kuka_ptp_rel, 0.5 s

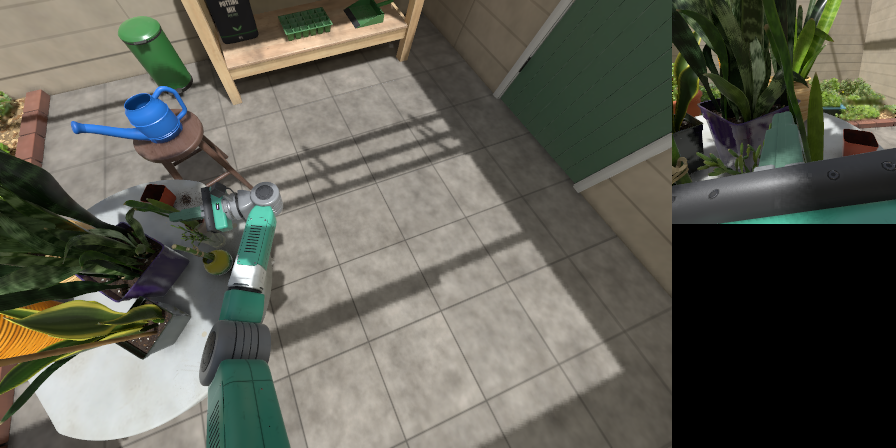R joints 127 -42 -114 63 54 -109 74, 451 410 709, -30 95 7, 94 28 21, 0. Torso joints 13. Camera 256 3 1221, 36 2 -93, 5 -100 0

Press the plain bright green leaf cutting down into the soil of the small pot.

PTP_REL {A1 0.08, A2 -0.02, A3 0.03, A4 -0.24, A5 -0.11, A6 0.04, A7 -0.20}
